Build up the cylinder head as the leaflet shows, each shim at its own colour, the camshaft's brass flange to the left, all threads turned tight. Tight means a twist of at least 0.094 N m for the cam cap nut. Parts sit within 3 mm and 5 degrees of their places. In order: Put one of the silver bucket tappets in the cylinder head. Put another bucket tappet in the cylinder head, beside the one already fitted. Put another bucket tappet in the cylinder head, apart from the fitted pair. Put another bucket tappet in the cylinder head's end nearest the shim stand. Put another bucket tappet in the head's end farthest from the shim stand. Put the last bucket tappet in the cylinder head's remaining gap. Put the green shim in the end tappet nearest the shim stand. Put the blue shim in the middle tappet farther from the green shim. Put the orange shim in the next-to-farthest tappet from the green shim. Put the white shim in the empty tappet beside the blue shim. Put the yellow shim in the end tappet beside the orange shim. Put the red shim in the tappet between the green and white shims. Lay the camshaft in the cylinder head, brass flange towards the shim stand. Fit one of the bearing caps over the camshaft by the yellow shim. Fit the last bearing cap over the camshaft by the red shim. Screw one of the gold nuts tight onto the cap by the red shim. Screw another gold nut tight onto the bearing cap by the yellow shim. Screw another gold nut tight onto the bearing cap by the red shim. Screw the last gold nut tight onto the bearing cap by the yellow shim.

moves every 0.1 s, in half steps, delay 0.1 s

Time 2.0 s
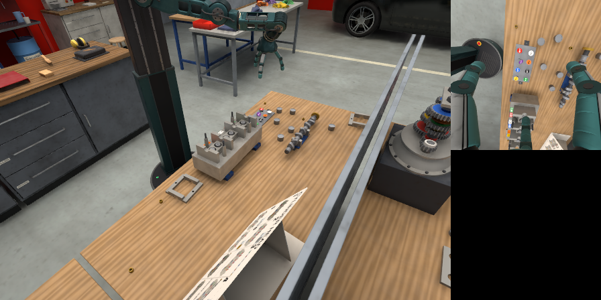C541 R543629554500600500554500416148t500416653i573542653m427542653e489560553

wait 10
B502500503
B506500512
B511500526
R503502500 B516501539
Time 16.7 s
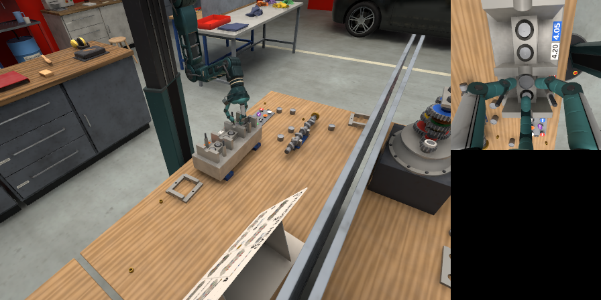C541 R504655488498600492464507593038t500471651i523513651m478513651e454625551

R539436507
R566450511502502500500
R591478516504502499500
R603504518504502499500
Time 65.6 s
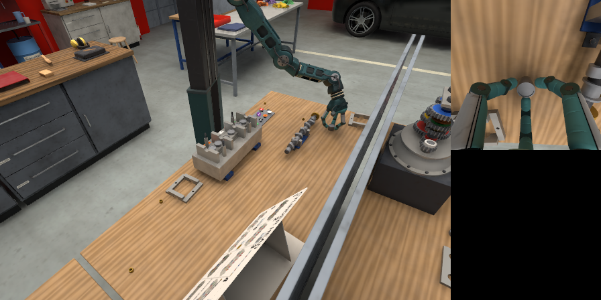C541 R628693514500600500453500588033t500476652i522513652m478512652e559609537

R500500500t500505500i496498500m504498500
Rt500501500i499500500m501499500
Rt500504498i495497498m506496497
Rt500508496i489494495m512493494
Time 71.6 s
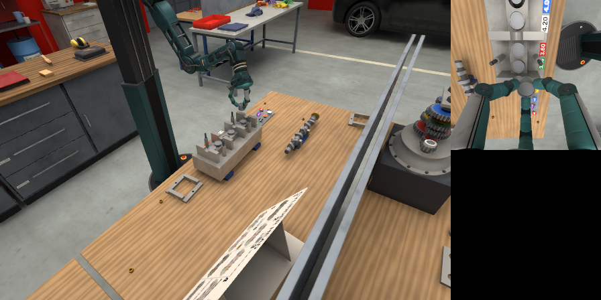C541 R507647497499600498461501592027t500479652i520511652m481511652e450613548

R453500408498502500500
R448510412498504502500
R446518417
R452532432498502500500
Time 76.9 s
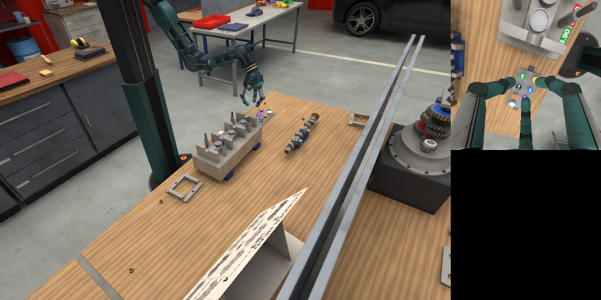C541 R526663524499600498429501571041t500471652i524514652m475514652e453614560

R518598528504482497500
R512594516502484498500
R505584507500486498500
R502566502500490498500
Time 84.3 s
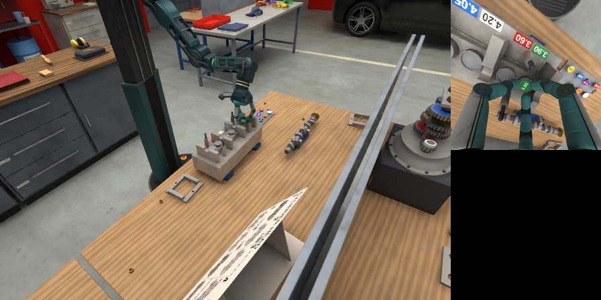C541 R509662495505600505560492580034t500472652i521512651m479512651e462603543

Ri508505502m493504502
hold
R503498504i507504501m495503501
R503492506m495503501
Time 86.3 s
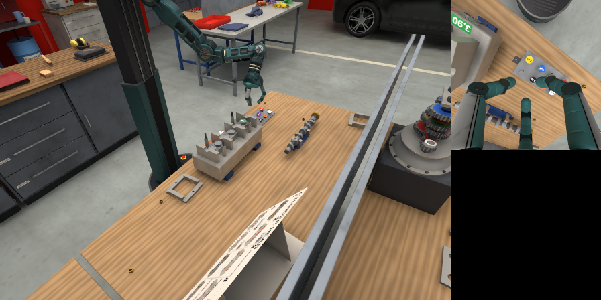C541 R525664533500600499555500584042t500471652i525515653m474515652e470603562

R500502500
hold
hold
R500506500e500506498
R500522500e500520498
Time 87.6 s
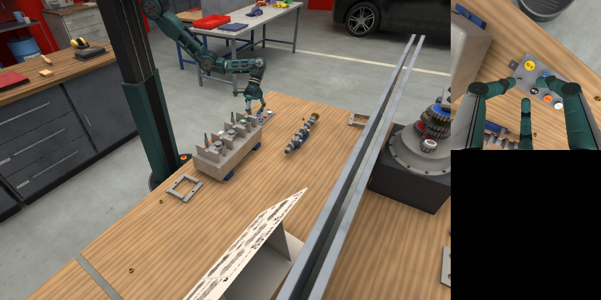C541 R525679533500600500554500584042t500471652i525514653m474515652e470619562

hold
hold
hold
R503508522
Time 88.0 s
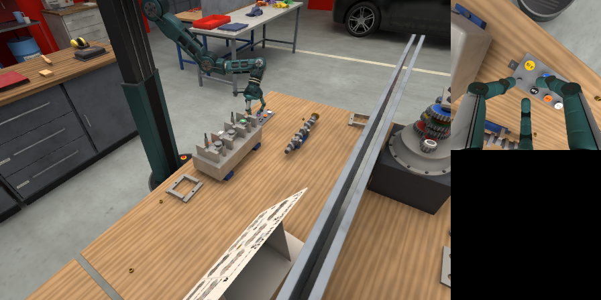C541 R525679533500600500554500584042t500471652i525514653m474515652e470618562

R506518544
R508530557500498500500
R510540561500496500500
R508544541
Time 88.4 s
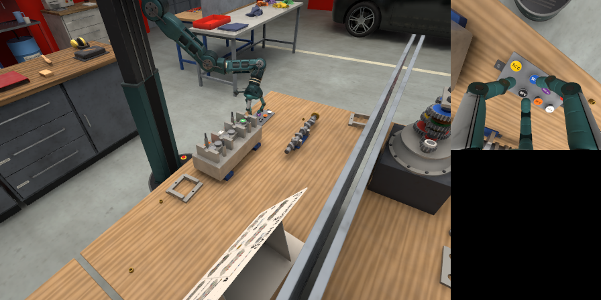C541 R527685544500600499553500585042t500471652i525514653m474515652e471618567

R502540516
R500524502502500500500
hold
hold
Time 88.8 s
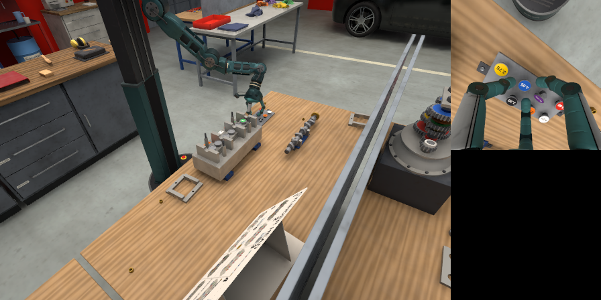C541 R527691547500600500552500585042t500471652i525514653m474515652e473617568

R500500500
hold
hold
R502510500t500502500i497499500m502499500
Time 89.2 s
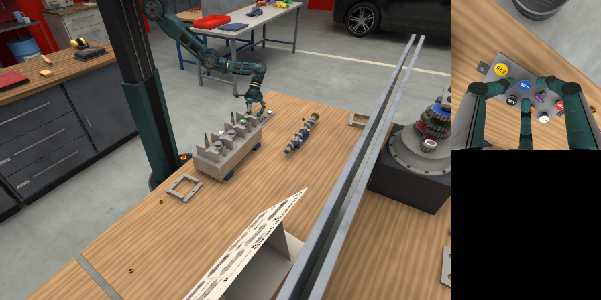C541 R527691547500600500552500585042t500471652i525514653m474515652e473617568

R502516500t500505500i496497500m504498500
R500514500i495497500
Rt500505500i495497500m504498500
Rt500504500i495497500m504498500
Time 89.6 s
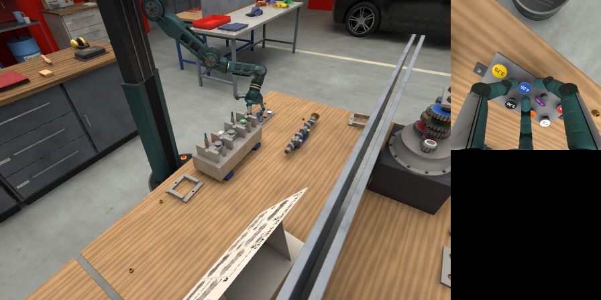C541 R527693547500600500552500585032t500476652i520512653m478513652e474615568

R500500500t500504500i495497500m504498500
Rt500505500i495497500m504498500
Rt500505500i498499500m504498500
Rt500499500i500500499m501499500
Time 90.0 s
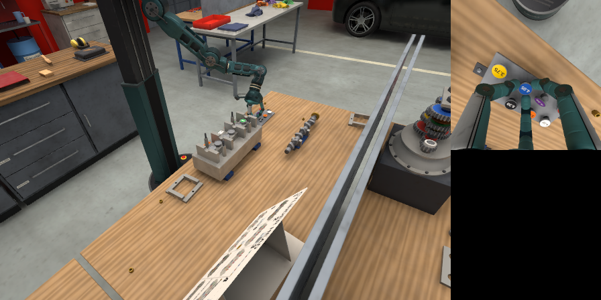C541 R527693547500600500552500585024t500479653i517510653m482510653e474615568

Rt500505498i492495496m506496497
Rt500510495i485491492m512493493
Rt500511495
Rt500508496i489494495m508495496
Rt500503499i496497498m501499500
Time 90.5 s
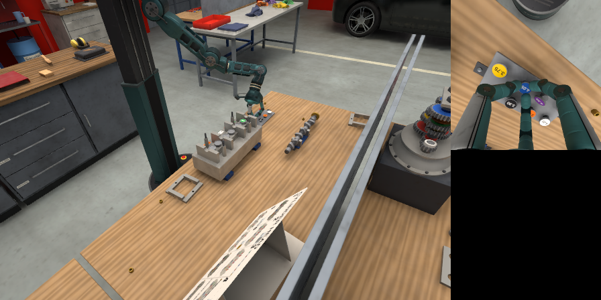C541 R527693547500600500552500585013t500485650i512507651m486508650e474615568

Rt500501500i495497498m503498499
R500502498i494497497m505497498
R500486498500498500500t500503499i493496496
R500464498500494500500i492495496m507496497
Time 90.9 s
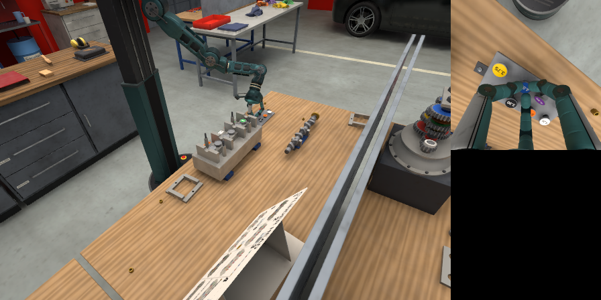C541 R527691546500600500552500585013t500485651i511507651m486508650e473616568

R497438494500488500500t500505497i491495495m508496496
R494418489500482500500
R491408477500480500500t500507497i491495495m509495495
R489406465500478500500t500508496i489494494m511494494
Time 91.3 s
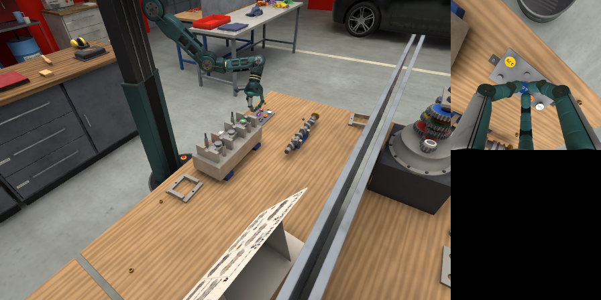C541 R527675544501600500542500591013t500484651i511506650m486508651e468621568

R485410450500476502500t500509496i488493493m512493493
R481418436500476502500t500510495i487492492m513492492
R475432423500478500500
R470446415498478500500
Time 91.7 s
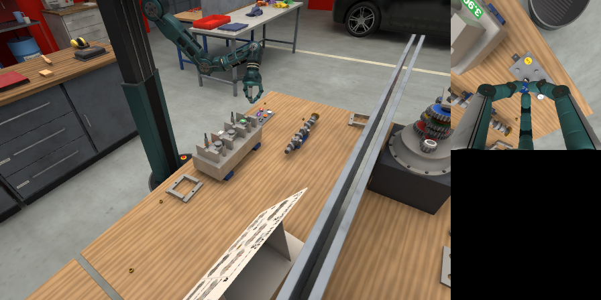C541 R522656528501600500523499597013t500484651i511506650m486508651e466621562

R463458410498478500500t500508496i489494493m511494494
R461468406500476500500t500506497i491495495m509495495
R459480405500476502500i492495495m508495495
R456488403498478502500
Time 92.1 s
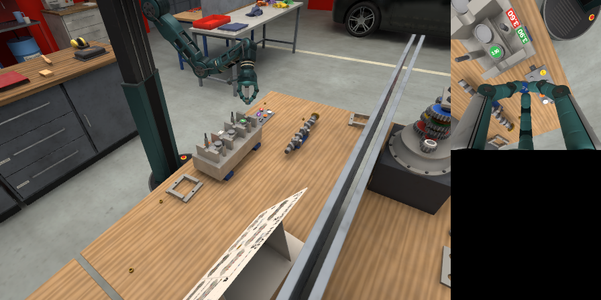C541 R514650511500600501508499600013t500484651i511506650m486508651e462622552

R452492404498478500500m508495496
R451494406500476498500
R449498408500476500500
R445502409498478500500i491495495m509495495
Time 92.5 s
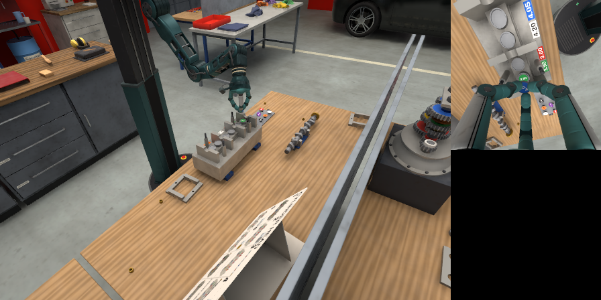C541 R502649487500600500488499599013t500484651i511506650m486508651e456622542

R443508411498478500500i492495495m508495495
R444514417500478500500
R452526428500480498500
R460536445498482498500i491495495m509495495
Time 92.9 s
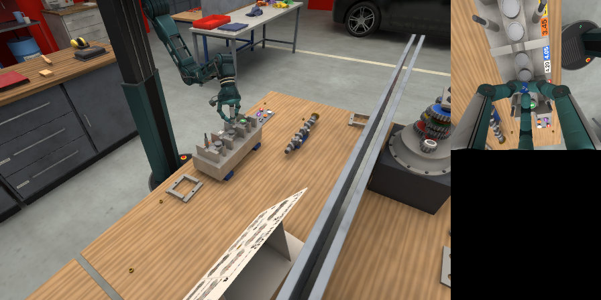C541 R492652472500600501474499597013t500484651i511506650m486508650e448622534

R476542469498488500500
R492536489500494500500i492495495m508495496
R500520500
R500506502
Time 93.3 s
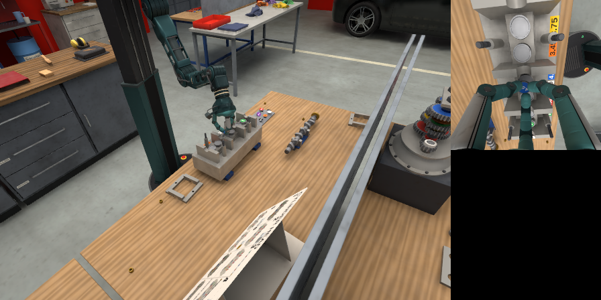C541 R489659467500600500468500595013t500484651i511506650m486508651e445623533

hold
R500500500
hold
R498504502497496496500
R494508503495492495500
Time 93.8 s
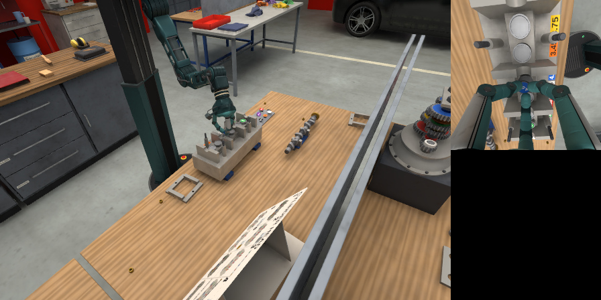C541 R489660467500600500468500595013t500484651i511506650m486508651e445624534

R494510503495492497500
R498510500
R500510500
R500508500
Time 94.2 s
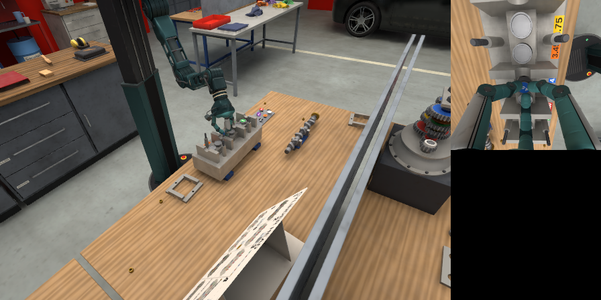C541 R488662468503600498464503593013t500484651i511506650m486508651e443626536

R500508500
R500508500
hold
Ri491495495m509495495
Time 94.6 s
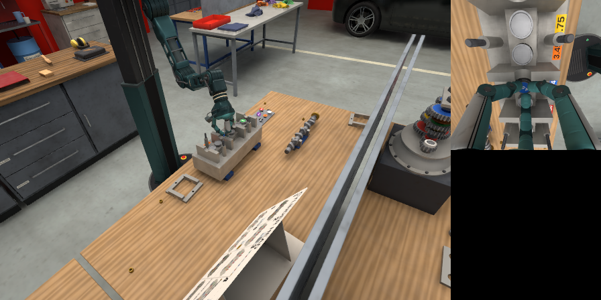C541 R488663468503600498464503593013t500484651i511506650m486508651e442626536

Ri492495495m508495495
hold
hold
Rt500504498i494496496m506496497
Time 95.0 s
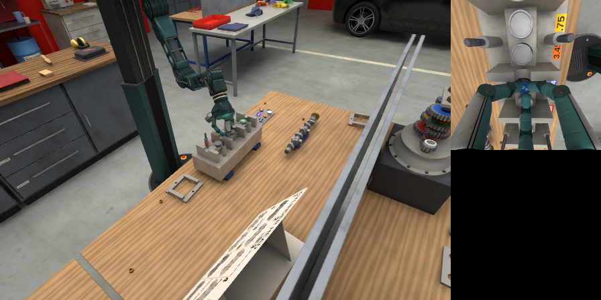C541 R488663468503600498464503593013t500484651i511506650m486508650e442626536

Rt500497500i502501499m500500499
Rt500490501i511506501m492505501
Rt500487502i514508502m489506502
Ri516509503
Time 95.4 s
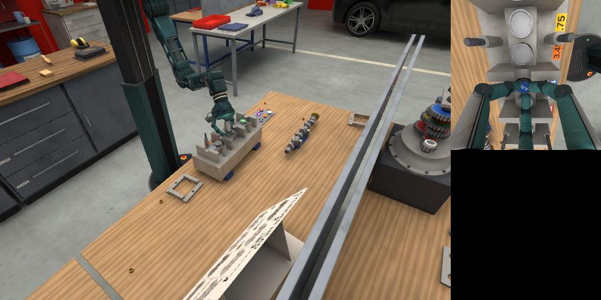C541 R488663468503600498464503593026t500476652i515509650m480511651e443626536

Ri515509503
Rt500497501i513508503m497502501
R493504495502500500500t500499500i512507503
R493502495
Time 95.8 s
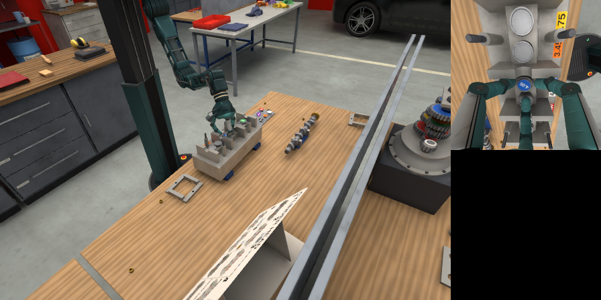C541 R489663468503600498464503593040t500471653i523513651m475514653e443625536

R493496495i511506503
R494492497
R494486497
R495474497
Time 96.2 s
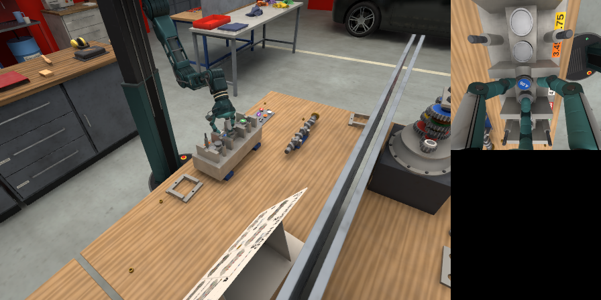C541 R489661468503600499465502594044t500471652i528516653m475514653e443625536

R498460500500496500500i505503501
R510450517500492500500i502501500
R528446541500488500500i495497499
R545452562500486500500i493496498
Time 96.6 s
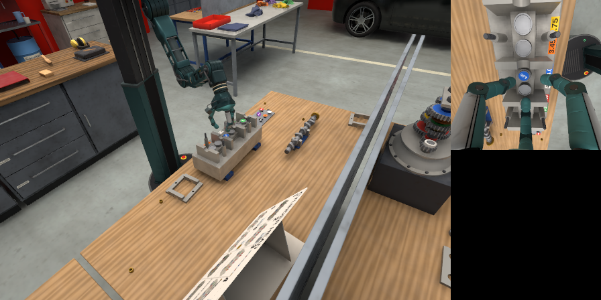C541 R491651472503600498460503592047t500471652i532518654m475514653e445624535

R558468581500486502500i493496499
R563488590500486502500i496498499
R563500592500486502500
R561508591502486502500
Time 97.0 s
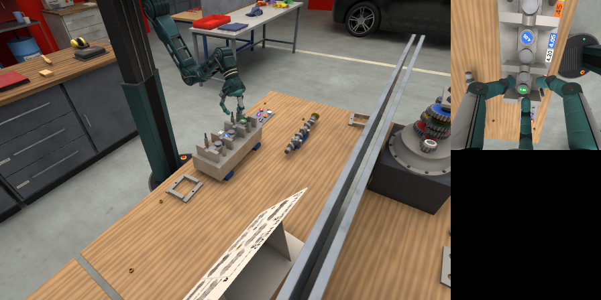C541 R505647493502600498449503586042t500471652i525515652m475514653e451625543

R563514590502484500500
R563518590502484500500
R563520590500486500500
R563524588500486500500
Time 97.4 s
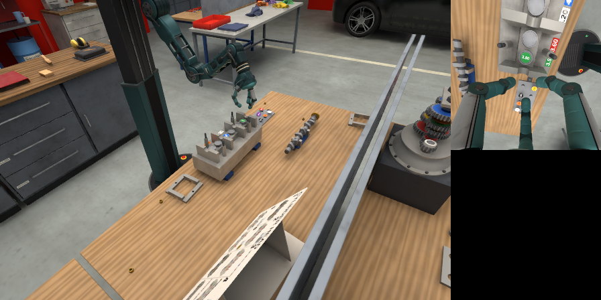C541 R519651513501600498440502580042t500471652i525515652m475514653e455626552

R561530589502486502500
R560534587502486502500
R560538585500484500500
R558546581500484498500
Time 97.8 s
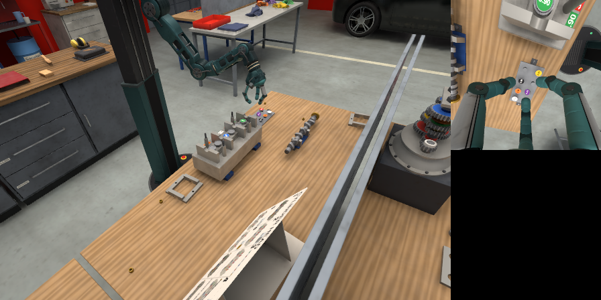C541 R532659531500600499431501572042t500471652i525515652m475514653e460625560

R553556578502486500500
R548568572502486500500
R543580561500484500500
R531586546500486500500
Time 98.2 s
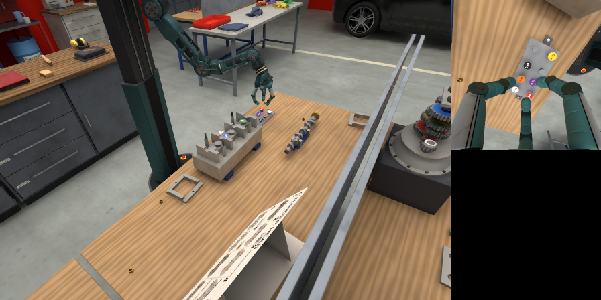C541 R542675546499600499423500564042t500471652i525515652m475514653e464624567

R520584530502488498500
R510574513502490498500
R503556504
R500536500
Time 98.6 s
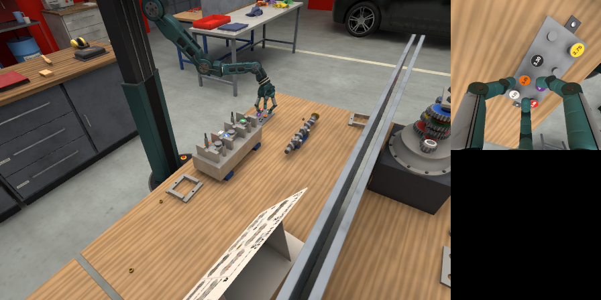C541 R544690549499600500420500560042t500471652i525515652m475514653e465623568

hold
hold
hold
hold
R500510498t500505500i496498500m505497500
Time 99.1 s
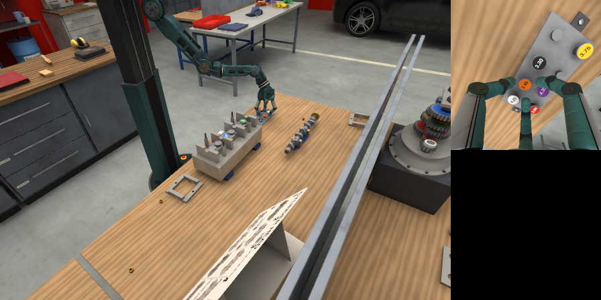C541 R544690549500600500420500560042t500471652i525515652m475514653e465623568

R500518500
R502514500t500505500i496498500m505497500
R502506500t500505500i496498500m505497500
Rt500505500i496498500m505497500
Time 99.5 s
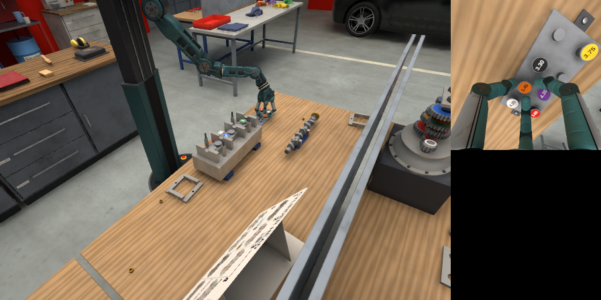C541 R544693549500600500420500560030t500477652i521512652m481511653e466622568

Rt500505500i496498500m505497500
Rt500505500i496498500m505497500
Rt500501500i499500500m502499499
Rt500505497i493496496m508495495
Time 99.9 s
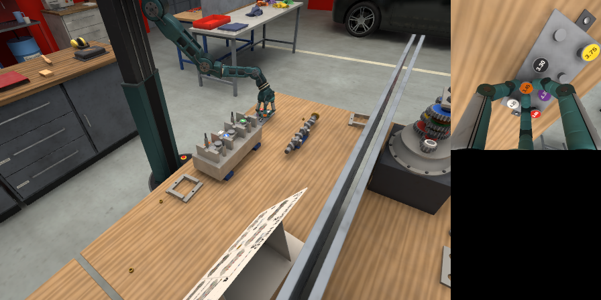C541 R544693549500600500420500560023t500480653i518511653m484509653e466622568

Rt500510494i486492492m515492491
Rt500514493i483490490m518490490
Rt500508497i490494495m510494495
Rt500503499i493496497
Rt500504499i492495496m508495496
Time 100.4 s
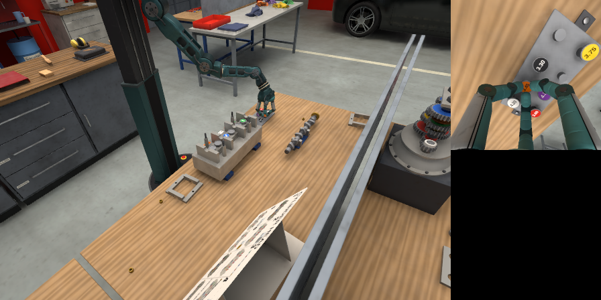C541 R544693549500600500420500560013t500486650i514508651m488507651e466622568

Rt500505498i491495495m509495495
R498502500i490494494m510494494
R498484498500504500500t500506497i488493494m511493493
R497460496500510500500t500507496i487493493m512493492
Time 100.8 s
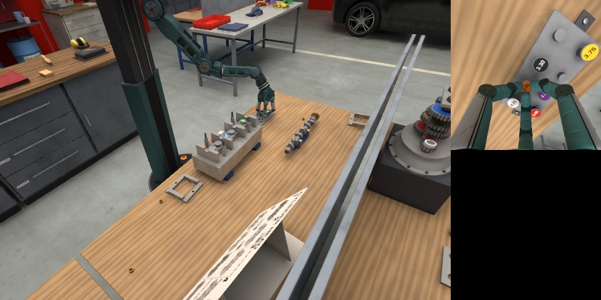C541 R544692549500600500420500560013t500486650i514508651m488507651e465623568

R492432487500520500500t500504498i491495496m509495495
R483416476502528500500
R470414458502534500500t500505498i490494495
R460418441500536502500t500506497i489493493m511494493
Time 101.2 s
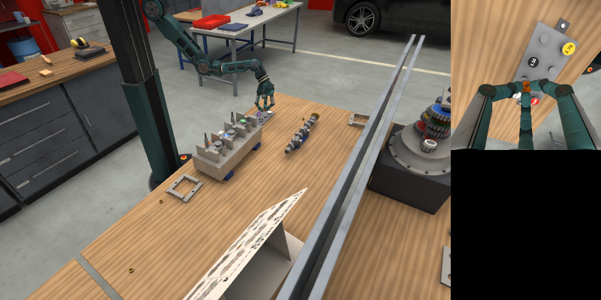C541 R542677545501600501431500572013t500486650i514508651m488507651e463624566

R452428428500536502500t500508496i487492492m513493492
R447438420502538502500i486492492m514492492
R442446417502538502500
R442452413500536502500
